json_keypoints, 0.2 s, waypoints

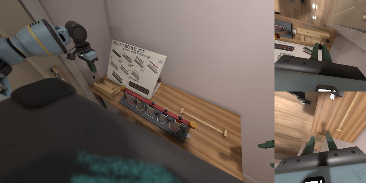R 338 -310 211, 0 0 -100, 91 41 0, 38. L 407 493 193, 0 0 -100, 10 100 0, 13. Base. Head 28 51. Camera 122 36 553, 56 30 -77, 47 -88 0
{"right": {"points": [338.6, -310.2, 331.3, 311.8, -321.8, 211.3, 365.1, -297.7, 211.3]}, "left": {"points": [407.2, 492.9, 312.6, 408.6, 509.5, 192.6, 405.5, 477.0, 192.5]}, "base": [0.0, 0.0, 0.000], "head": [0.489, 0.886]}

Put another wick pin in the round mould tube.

{"right": {"points": [338.6, -310.2, 331.1, 311.8, -321.8, 211.1, 365.0, -297.7, 211.1]}, "left": {"points": [407.7, 477.4, 339.3, 408.3, 491.0, 219.3, 405.8, 464.5, 219.2]}, "base": [0.0, -0.1, 0.000], "head": [0.487, 0.886]}
